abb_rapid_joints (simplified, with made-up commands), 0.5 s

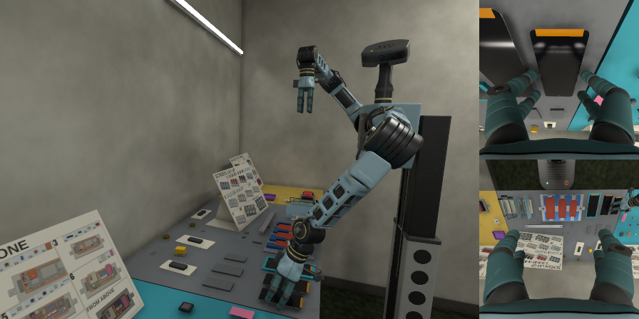R joints 139 10 -95 83 138 -99 -15, 347 29 573, 0 0 -100, 0 100 0, 112, tips 19 -66 131, 19 66 131, -19 66 131, -19 -66 131. L joints 61 83 -116 96 50 -17 -46, 366 469 21, 36 0 -93, 0 100 0, 61, tips 18 39 131, 19 -38 131, -19 -38 131, -19 39 131. Torso joints 831. Base. Camera 264 1170 521, 30 -94 -15, -95 -31 2
T_ROB_R: MoveAbsJ [139.4,9.6,-95.4,83.2,138.1,-98.9,-14.9], v10, fine, tool0;
T_ROB_R: g_MoveTo 111.7;
T_ROB_R: Set_thumb [18.6,-65.9,131.2];
T_ROB_R: Set_index [18.6,65.7,131.2];
T_ROB_R: Set_middle [-18.6,65.7,131.2];
T_ROB_R: Set_ring [-18.6,-65.7,131.2];
T_ROB_L: MoveAbsJ [60.6,82.7,-116.5,95.5,50.2,-17.2,-45.6], v10, fine, tool0;
T_ROB_L: g_MoveTo 61.2;
T_ROB_L: Set_thumb [18.2,39.1,130.8];
T_ROB_L: Set_index [18.6,-38.3,130.8];
T_ROB_L: Set_middle [-18.6,-38.4,131.1];
T_ROB_L: Set_ring [-18.6,38.6,131.2];
Set_torso [831.4];
Set_base [0.0,0.0,0.0];

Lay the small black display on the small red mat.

T_ROB_R: MoveAbsJ [139.4,9.4,-95.4,82.9,138.1,-99.0,-15.0], v10, fine, tool0;
T_ROB_L: MoveAbsJ [60.4,82.4,-116.5,95.1,49.7,-17.0,-45.2], v10, fine, tool0;
T_ROB_L: g_MoveTo 44.1;
T_ROB_L: Set_thumb [18.5,33.9,131.3];
T_ROB_L: Set_index [18.6,-33.5,130.9];
T_ROB_L: Set_middle [-18.6,-33.4,131.1];
T_ROB_L: Set_ring [-18.6,33.6,131.2];
